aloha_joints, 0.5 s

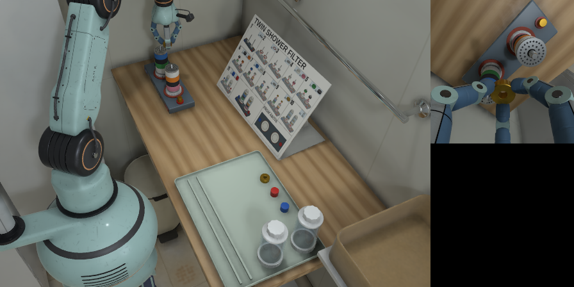R joints 39 30 77 5 68 -151, 435 -356 1055, 0 0 -100, -34 94 0, 23, tips 0 -19 146, 18 10 146, -17 11 146. Torso joints 278. Base. Camera -811 -107 1950, 63 -22 -75, -32 -95 1
[0.689, 0.520, 1.345, 0.091, 1.179, -2.638, 0.17, 0.000, -0.019, 0.146, 0.018, 0.010, 0.146, -0.017, 0.011, 0.146, 0.278, 0.000, 0.000, 0.000]

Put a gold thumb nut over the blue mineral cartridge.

[0.611, 0.598, 1.179, 0.083, 1.250, -2.611, 0.06, 0.000, -0.003, 0.138, -0.002, -0.003, 0.134, 0.003, -0.001, 0.134, 0.278, 0.000, 0.000, 0.000]
